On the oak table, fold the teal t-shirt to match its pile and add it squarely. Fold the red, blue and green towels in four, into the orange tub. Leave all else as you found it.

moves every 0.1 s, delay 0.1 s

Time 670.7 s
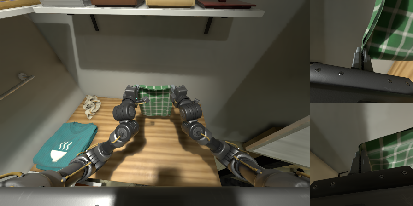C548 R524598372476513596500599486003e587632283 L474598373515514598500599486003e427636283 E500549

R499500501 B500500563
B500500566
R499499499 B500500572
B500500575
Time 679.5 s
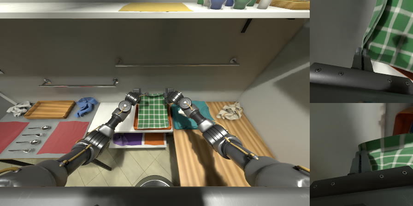C548 R520652413474555579501582443003e573621302 L470652413513557581501582443003e428626298 E500549

hold
hold
hold
hold
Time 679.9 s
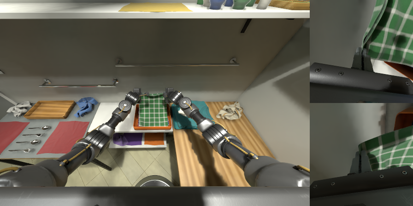C548 R520652414474555579501582443003e573620303 L470652413513557581501582443003e429625299 E500549

hold
L499500501
hold
hold
hold
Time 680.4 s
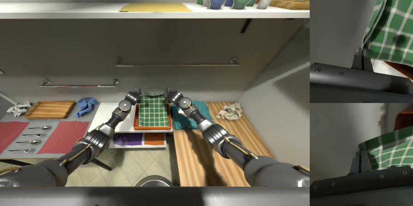C548 R520652414474555579501582443003e573620303 L470652413513557581501582443003e429625299 E500549

hold
R500496500 L500495500
R500492500 L500492499501500500500
R500489500501500500500 L500489499
R500491500 L500491499501500500500
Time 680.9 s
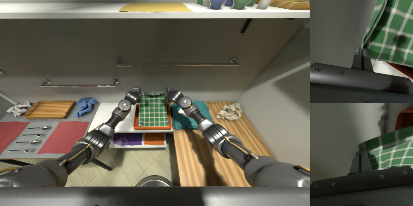C548 R520650414474555579501582443003e573620303 L470650413513556582501582443003e428625299 E500549

R500494500
hold
hold
L500499500
